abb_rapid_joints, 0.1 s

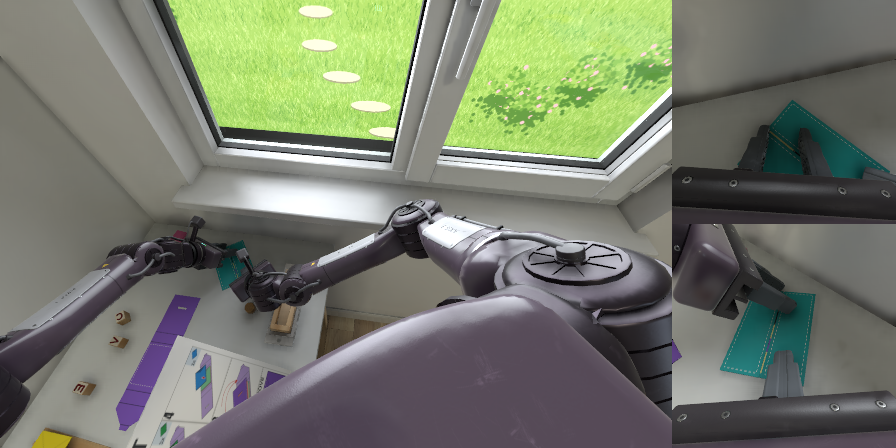R joints 47 22 -100 83 12 -51 -99, 538 22 778, 74 18 -64, 22 -97 -1, 0. L joints 61 22 -93 53 -29 7 -121, 639 44 778, 34 -53 -78, -85 -53 0, 33. Torso joints 771. Base. Camera 115 -37 1473, 51 -30 -81, -50 -86 0
T_ROB_R: MoveAbsJ [47.0,21.8,-100.0,83.3,12.0,-51.3,-99.2], vmax, fine, tool0;
T_ROB_R: g_MoveTo 0.0;
T_ROB_L: MoveAbsJ [61.4,21.6,-93.1,52.9,-29.1,6.9,-120.6], vmax, fine, tool0;
T_ROB_L: g_MoveTo 33.0;
Set_torso [771.5];
Set_base [0.0,0.0,0.0];

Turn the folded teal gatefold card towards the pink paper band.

T_ROB_R: MoveAbsJ [47.0,22.2,-98.7,84.6,10.2,-53.2,-98.9], vmax, fine, tool0;
T_ROB_R: g_MoveTo 40.0;
T_ROB_L: MoveAbsJ [61.2,21.1,-93.3,52.0,-29.2,7.0,-120.6], vmax, fine, tool0;
Set_torso [770.6];
Set_base [0.0,-0.1,0.0];
